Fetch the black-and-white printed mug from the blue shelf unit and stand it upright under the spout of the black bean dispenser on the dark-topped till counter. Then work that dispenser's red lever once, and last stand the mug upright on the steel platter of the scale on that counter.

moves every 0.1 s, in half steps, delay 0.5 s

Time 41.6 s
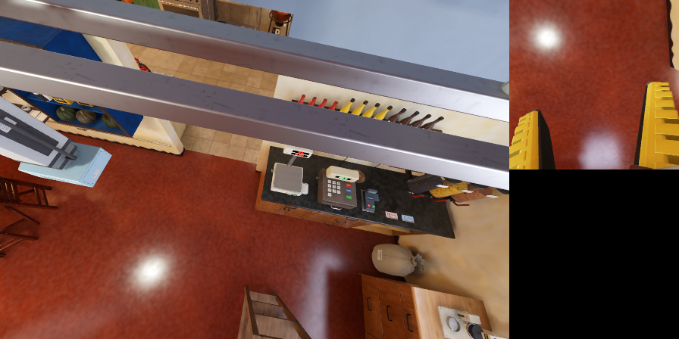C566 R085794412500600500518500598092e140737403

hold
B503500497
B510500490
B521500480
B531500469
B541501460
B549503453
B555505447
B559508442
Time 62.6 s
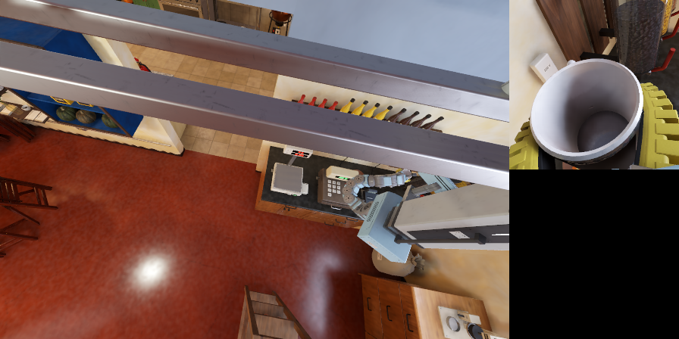C566 R848804379581547535540500408076e747810368

B533457466
B532461468
B530465470
B528468472
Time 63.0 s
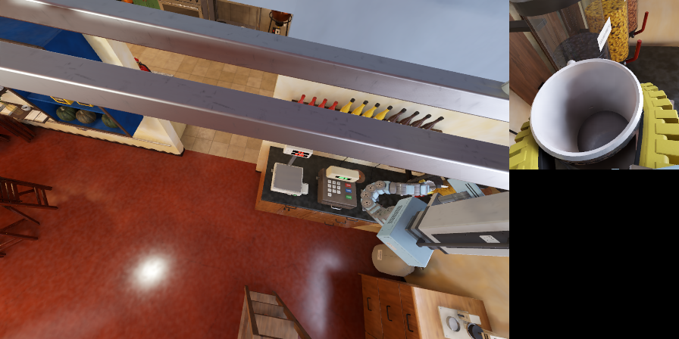C566 R889804355585547525528500404076e789810356

B526472475
B524476478
B520480481
B517484484
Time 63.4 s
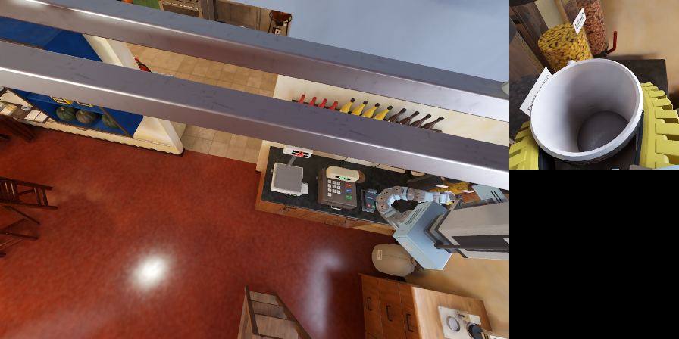C566 R921804334587547516518500402076e822810345

B515487487
B511489490
B507493493
B504497496
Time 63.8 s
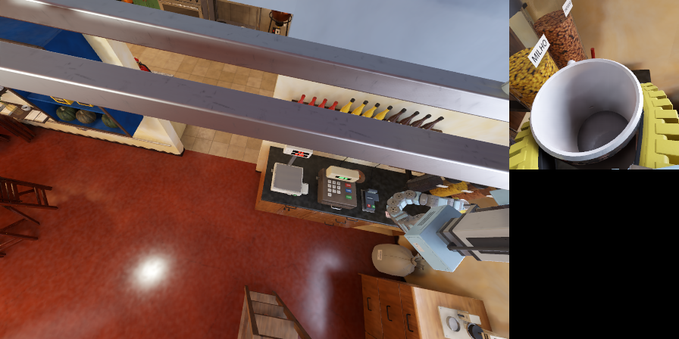C566 R942804318588547509510500401076e846810336

hold
hold
hold
hold
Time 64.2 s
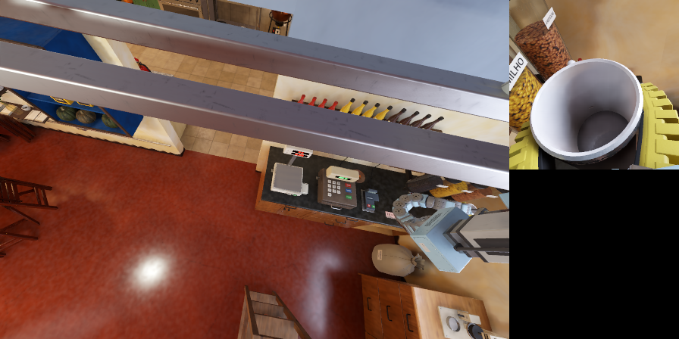C566 R952804310588547506506500400076e858810331

R500528500
R500562500500498500500
R495586497500496500500
R493594496500494500500
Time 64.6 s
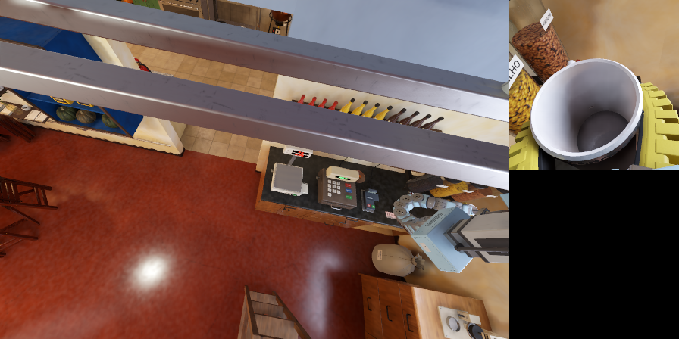C566 R953804309588547505506500400076e860810330

R486598495500490500500e456552477
R479598493500486500500e457552470
R473598491500484500500e459558464
R468596490498480501500e462558459
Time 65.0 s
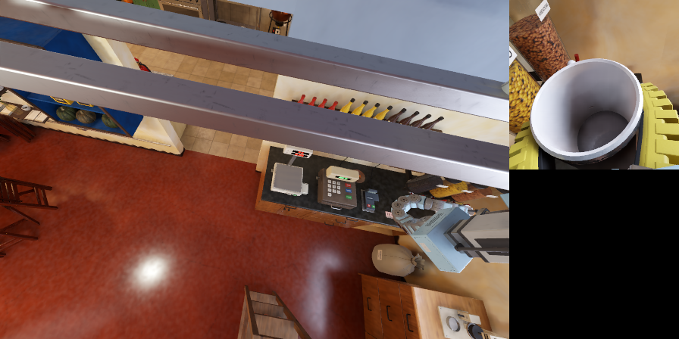C566 R953813309588547506507500400076e857814329

R464592489499476502500
R459590488501474502500
R457588487501474502500
R455586487500472500500
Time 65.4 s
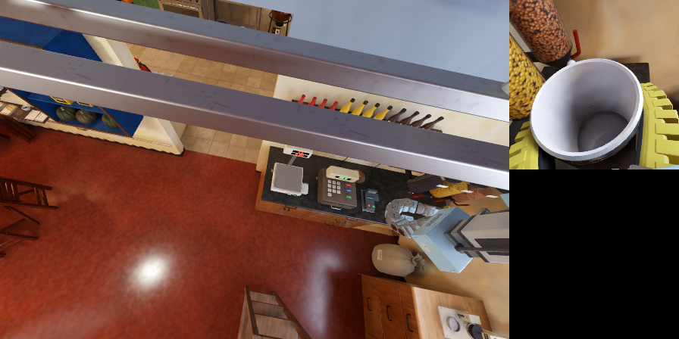C566 R950834308587547514516500401076e848827323

R457586487500470500500e481550453
R455588487501472502500
R458582489501472502500
R457582487498472501500
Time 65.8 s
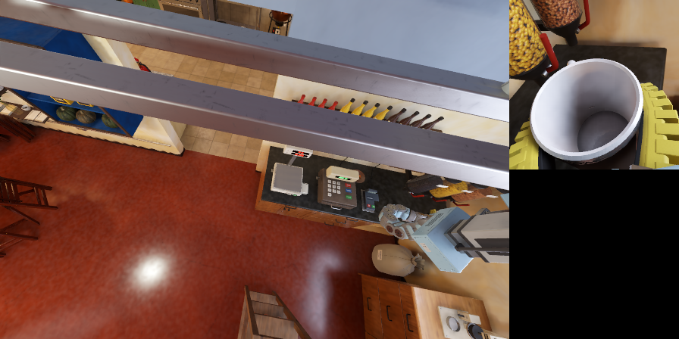C566 R942856306583547530534500406076e840840313

R466568489498476501500
R475548490501484502500
R488526495501490502500
R496508499
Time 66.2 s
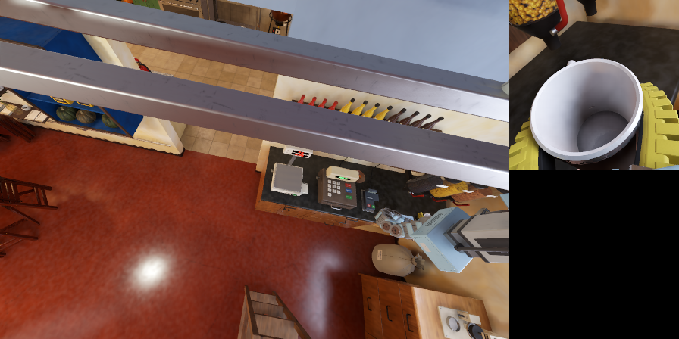C566 R932875303575547547553500415076e835852302

hold
hold
R502514529500498500500
R502530562500496500500e491504527
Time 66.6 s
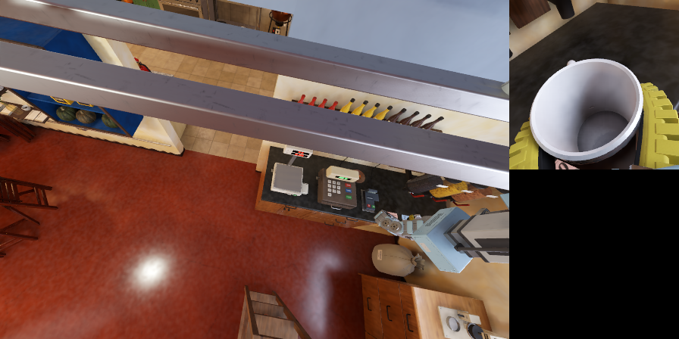C566 R925889301567547558565500424076e833861295

R500538585500494500500e487504535
R501542593500494500500e487506535
R500546598498494501500
R500546598498494501500
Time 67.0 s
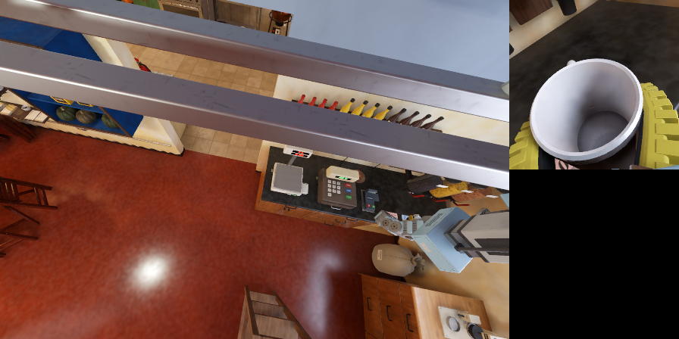C566 R925890301566547559566500425076e833861294

R500544598500494500500
R502544597500494500500
R504542596498494501500
R504538596498492501500
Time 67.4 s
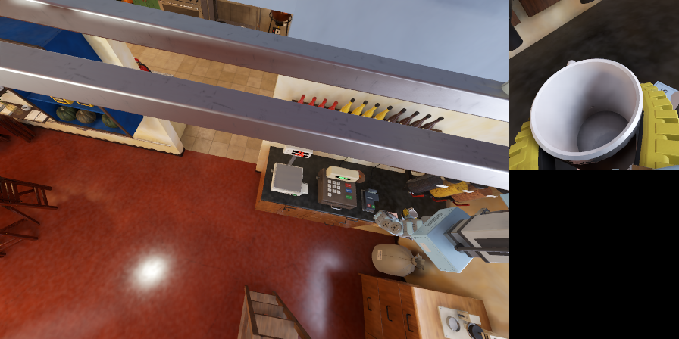C566 R926899320563547562570500428076e831863300

R509532595500494500500e528500526
R517524593500496500500
R525514591
R527510584
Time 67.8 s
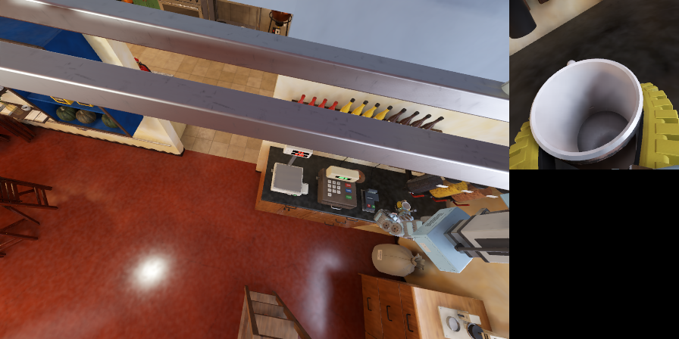C566 R926910342560547565573500432076e831866306

R529506575
R527506567
R521512552
R513522534500498500510
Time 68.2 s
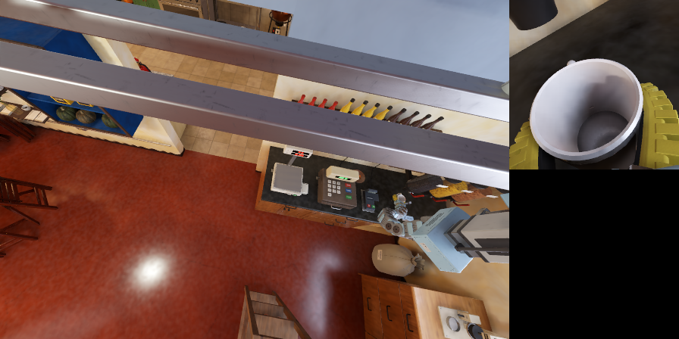C566 R929917363558547567576500435076e837867310

R506526515
R505512505
R502504501
hold
